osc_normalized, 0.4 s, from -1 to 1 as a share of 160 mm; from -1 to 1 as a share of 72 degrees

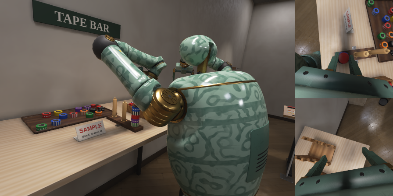R 489 -324 240, 32 -38 -87, -76 -65 0, 110. L 392 141 151, 9 49 -87, 98 -18 0, 31. Base. Camera -220 602 345, 74 -64 -22, -64 -77 8

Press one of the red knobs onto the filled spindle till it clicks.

[0.000, 0.000, 0.000, 0.000, 0.000, 0.000, -1.00, 0.000, 0.011, -0.085, 0.000, 0.000, 0.000, 0.63, 0.000, 0.000, 0.000]
